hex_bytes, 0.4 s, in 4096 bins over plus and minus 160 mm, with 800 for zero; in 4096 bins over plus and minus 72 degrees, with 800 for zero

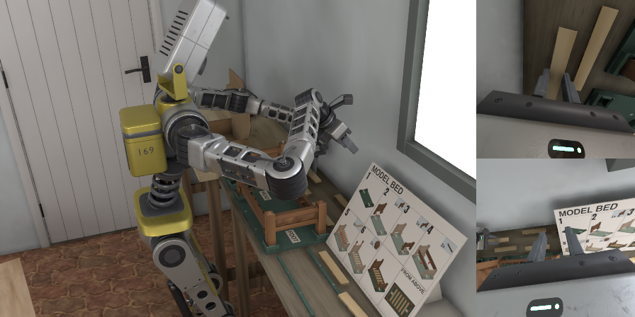R 287 617 1295, 60 77 23, 36 0 -93, 36. L 230 916 1712, 0 100 0, -96 0 -27, 25. Base. Camera 933, -3 44 90, 100 6 0

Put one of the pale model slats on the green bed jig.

800800800800800800AB28E28B254480B7F5732DD2800800800
